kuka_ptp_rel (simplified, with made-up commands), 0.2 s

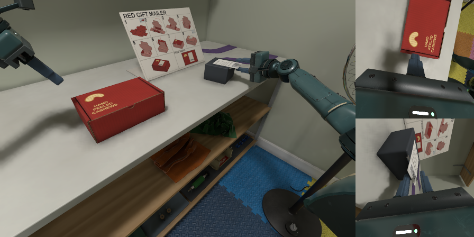R joints 53 61 -36 61 110 -29 -142, 679 -525 82, 96 18 -20, 17 13 98, 28. L joints 98 32 -69 70 102 -92 -27, 573 126 162, 15 -44 -88, -94 -34 1, 0. Torso joints 173. Base. Head -20 38. Camera 110 -30 333, 74 -27 -62, -34 -94 0

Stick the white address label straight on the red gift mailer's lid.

R: PTP_REL {A1 0.07, A2 -0.05, A3 -0.03, A4 -0.08, A5 -0.05, A6 -0.04, A7 0.01}
R: GRIP(0.0)
L: GRIP(0.2)
